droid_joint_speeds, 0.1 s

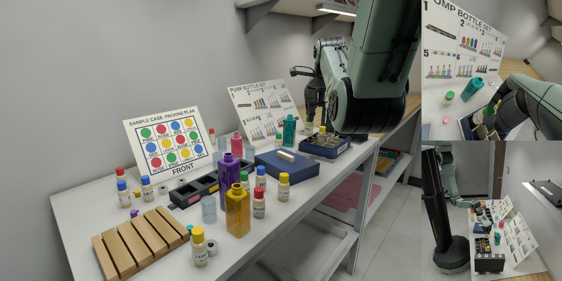R joints 33 9 105 0 -76 0, 554 -281 157, 0 0 -100, 84 -55 1, 8, tips 20 37 149, 21 74 150, 8 54 76, -13 51 68. Torso joints 786. Base. Camera -136 324 378, 91 -26 -33, -30 -95 -7

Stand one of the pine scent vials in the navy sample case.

[-0.06, -0.05, -0.10, -0.10, 0.13, 0.02, 1.00, 0.000, 0.000, 0.000, 0.000, 0.000, 0.000, 0.000, 0.000, 0.000, 0.000, 0.000, 0.000, 0.000, 0.000, 0.000, 0.00]
